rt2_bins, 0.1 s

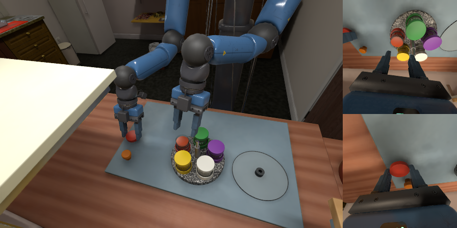R 601 -307 39, 34 1 -94, -3 100 0, 50. L 606 -86 148, 33 -8 -94, 22 97 0, 49. Base. Camera 920 16 553, -64 -29 -72, -31 94 -10

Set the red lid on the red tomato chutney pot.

0 129 139 138 128 128 124 145 129 145 127 128 128 128 133 128 128 128
